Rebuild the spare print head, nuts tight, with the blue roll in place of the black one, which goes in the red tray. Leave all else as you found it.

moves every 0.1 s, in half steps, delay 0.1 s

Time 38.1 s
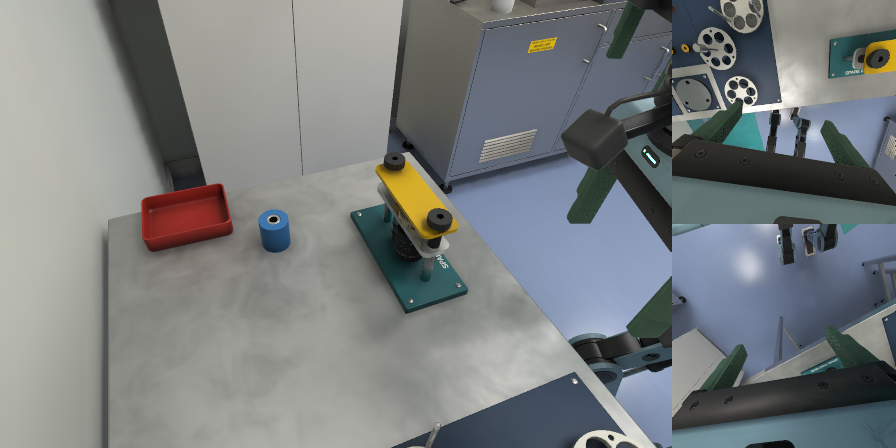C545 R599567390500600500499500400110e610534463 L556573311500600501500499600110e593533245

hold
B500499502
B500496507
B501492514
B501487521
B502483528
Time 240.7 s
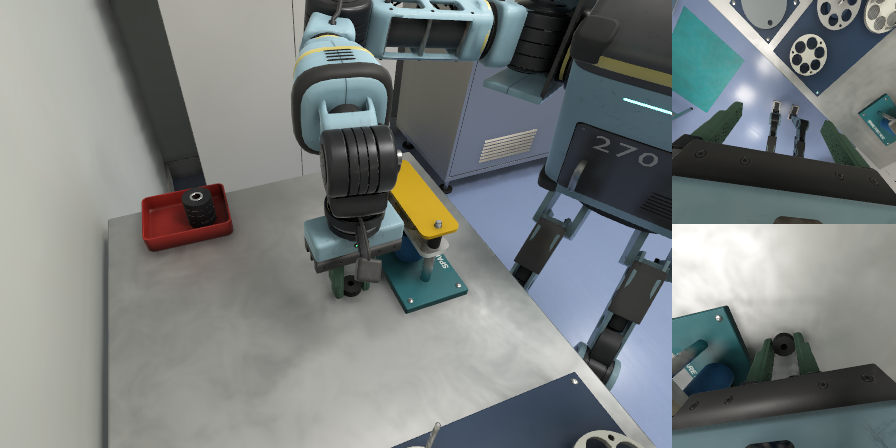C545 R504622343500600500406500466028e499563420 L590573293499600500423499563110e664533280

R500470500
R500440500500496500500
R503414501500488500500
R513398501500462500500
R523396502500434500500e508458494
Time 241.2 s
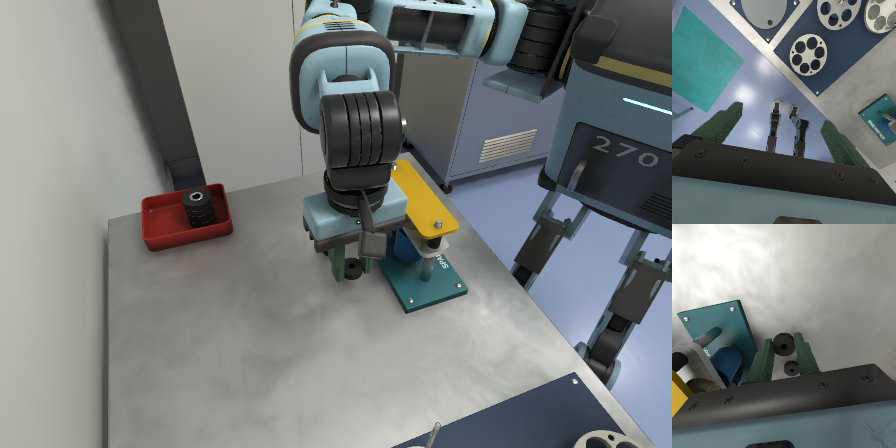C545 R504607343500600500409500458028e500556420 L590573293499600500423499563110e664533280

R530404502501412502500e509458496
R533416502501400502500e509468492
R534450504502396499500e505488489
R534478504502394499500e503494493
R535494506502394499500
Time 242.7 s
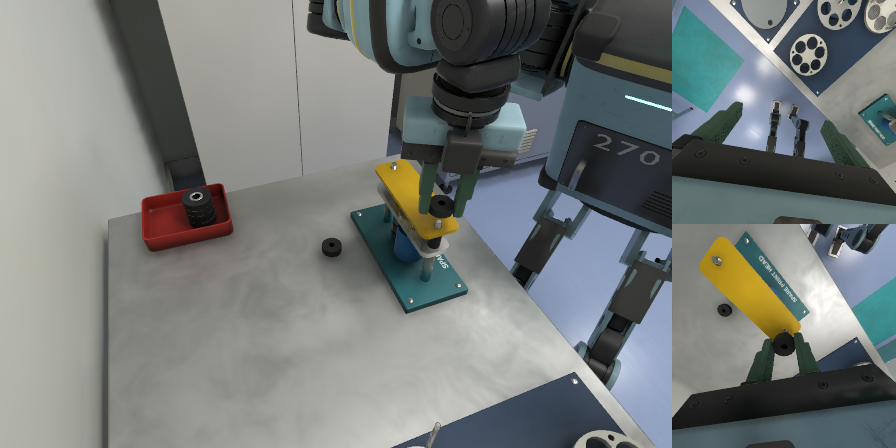C545 R530588346500600500599500489028e501554415 L590573293499600500423499563110e664532280

hold
hold
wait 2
R499504503
R501506504
R499510503
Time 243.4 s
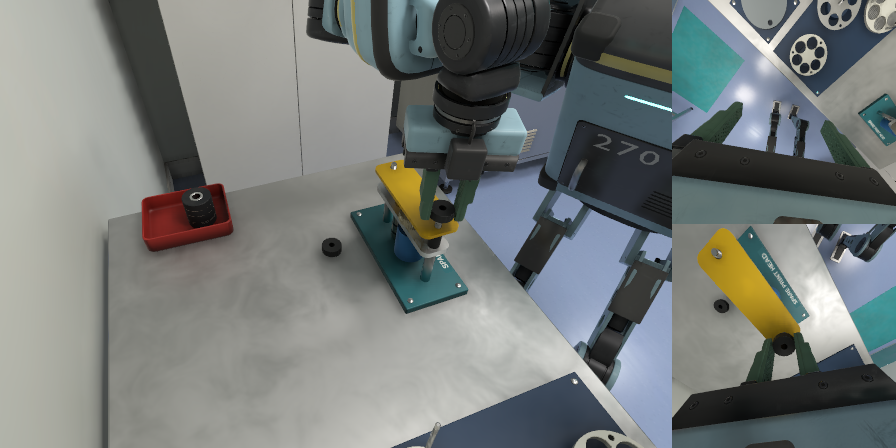C545 R530590346500600500600500494028e501555415 L590573293499600500423499563110e664532280

R500512500
R500510500
R500506500
R500504500
hold
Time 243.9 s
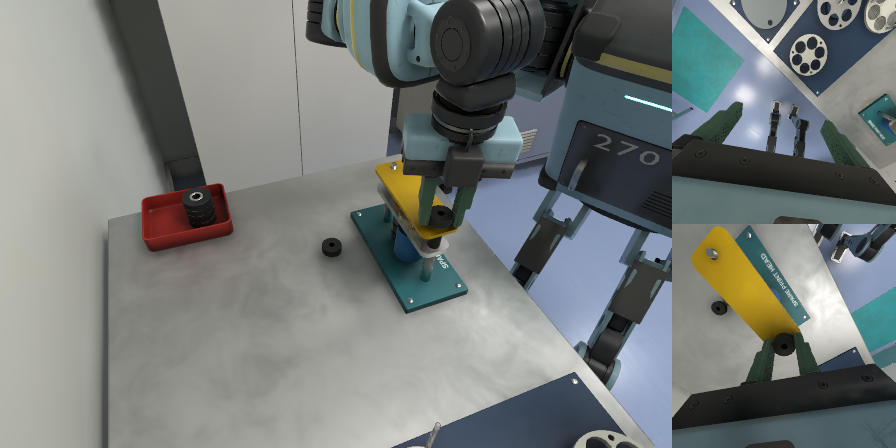C545 R530592346500600500600500494028e500556415 L590573293499600500423499563110e664532280

hold
R500502500500526500500
R500502500500558500500
R500502500500586500500e502486503
R500502500500606500500
R500504500500616500500
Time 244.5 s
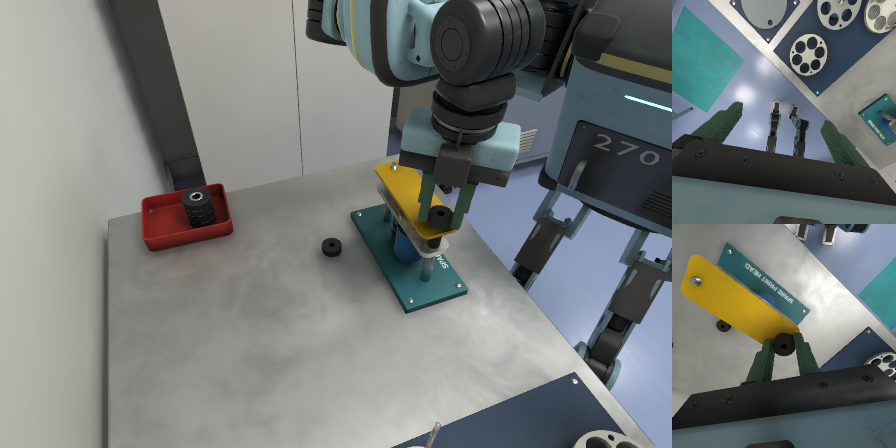C545 R530592346500600500585500448028e501554416 L590573293499600500423499563110e664532280

R498504501500618500500e502488503
R498504501500618500500
R498504501500618500500
R498504501500616500500e503482505
R498504501500616500500
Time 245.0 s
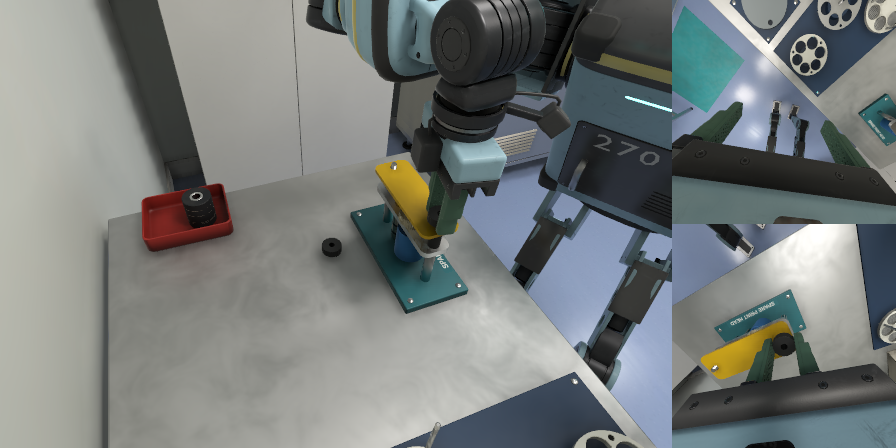C545 R530592346500600500503500400028e501552417 L590573293499600500423499563110e664532280

R498504501500618500500
R498504501500618500500e503484508
R498504501500618500500
R498504501500618500500
R498504501500618500500
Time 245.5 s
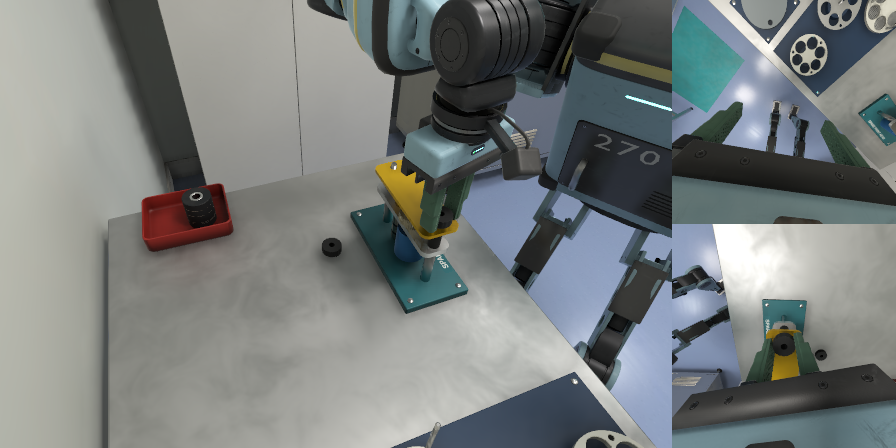C545 R530592346500600500407500463028e502546418 L590573293499600500423499563110e664532280

R499504503500616500500e504482507
R499504503500616500500
R499504503500618500500
R499504503500618500500e507482503
R499504503500616500500
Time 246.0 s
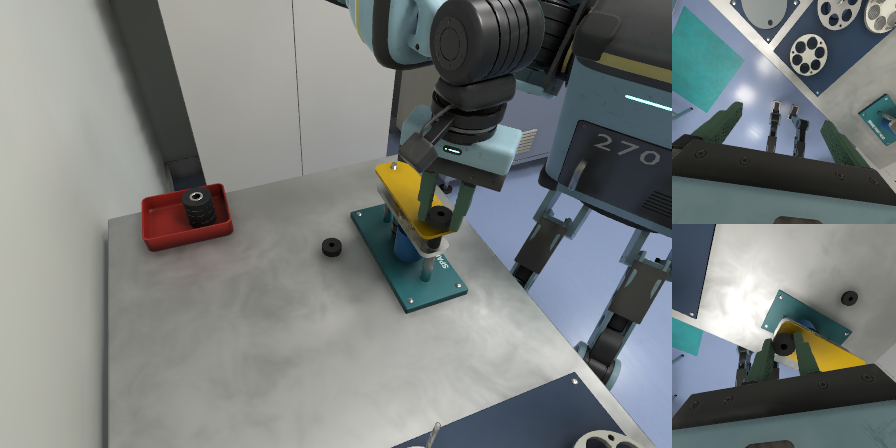C545 R530592346500600499425500566028e504542419 L590573293499600500423499563110e664532280

R499504503502618499500
R499504503502618499500e508480502
R499504503500618500500
R499504503500612500500
R499504503500594500500e507482503
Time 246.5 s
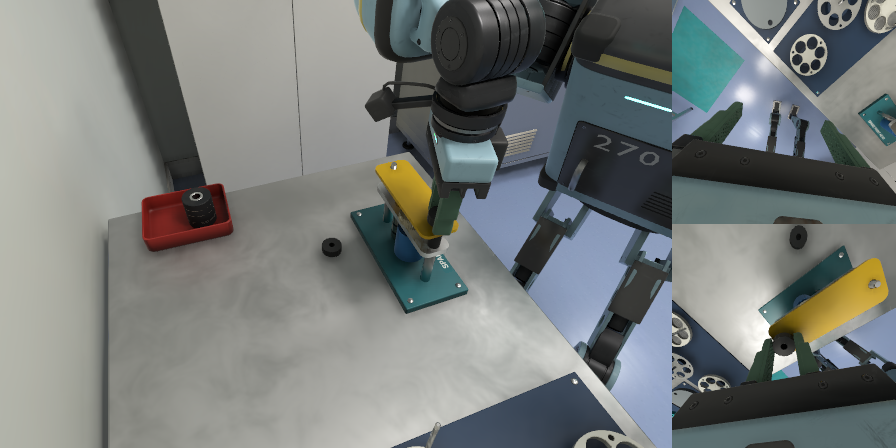C545 R530592346499600500525500597028e506537420 L590573293499600500423499563110e664532280

R499504503500570500500
R498504501500540500500
hold
hold
R498504501500500500511
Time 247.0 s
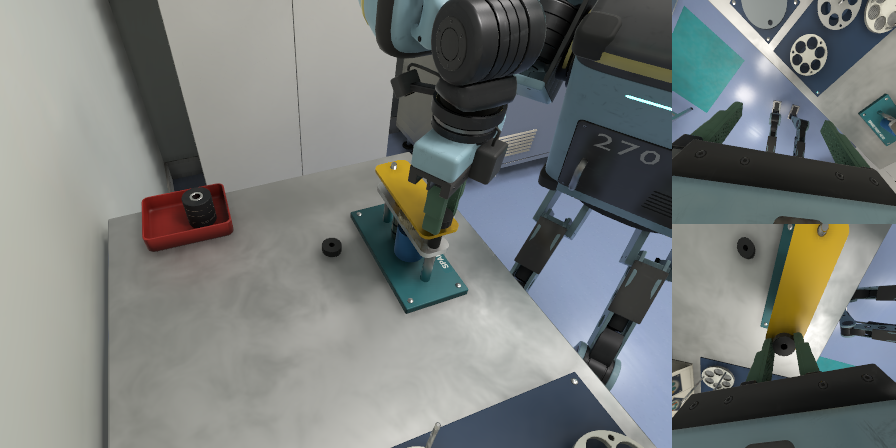C545 R530592346500600500564500577028e507535420 L590573293499600500423499563110e664532280

hold
hold
hold
R502498499500494500500
R500498500500472500500
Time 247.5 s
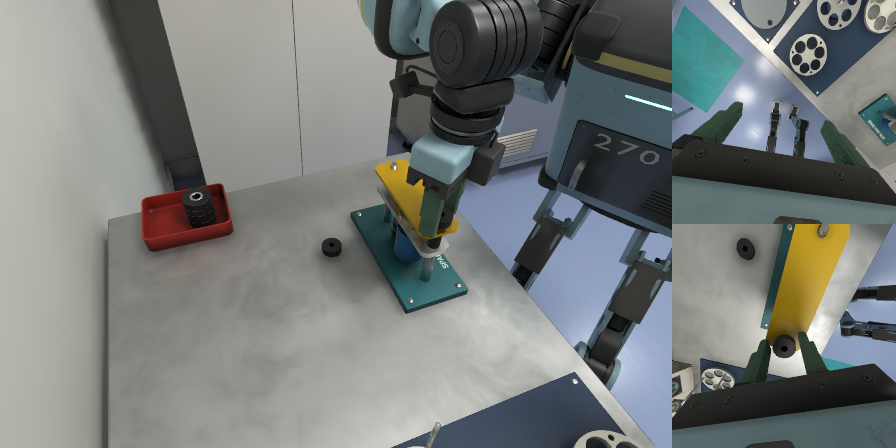C545 R530593346500600500564500577039e506535420 L590573293499600500423499563110e664532280

R500500500500446500500
R500502500500416500500e496510501
R500500500500394500500
R500498500500384500500
R500500500500382500500
